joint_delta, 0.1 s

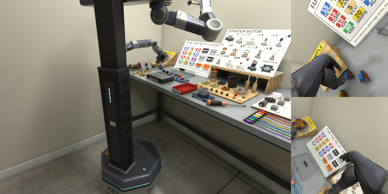R joints 73 77 -49 103 70 -98 17, 462 -372 1237, 0 0 -100, 100 0 0, 96, tips 15 -12 123, 21 106 124, 4 106 125, -13 107 122, -28 104 102. L joints 6 43 -49 62 9 -55 10, 641 34 928, 18 20 -96, -88 46 -7, 12, tips 15 -28 125, 16 -66 126, 7 -43 74, -10 -40 66, -21 -39 59. Torso joints 701. Base. Camera -862 -655 1267, 79 46 -40, 50 -87 -1

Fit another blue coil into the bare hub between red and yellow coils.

L494492498475491528506499t500500500i500500500m499500500r500500500l500500500 B500500500
